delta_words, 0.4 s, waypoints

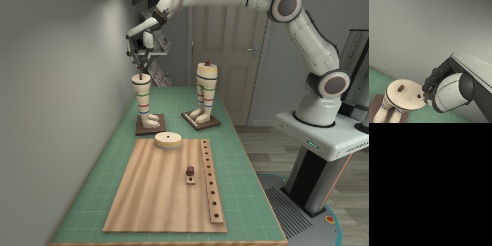R -195 191 858, -6 100 -1, -100 -6 5, 0, tips 22 55 175, 34 75 178, 8 74 177, -14 60 80, -31 59 72. Base. Camera 492, 0 50 87, 100 -1 0

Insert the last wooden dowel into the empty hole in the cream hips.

R down 2 away 1 tipaway 0t501507498i498496499m500497498r500500500l501500500 B500500500
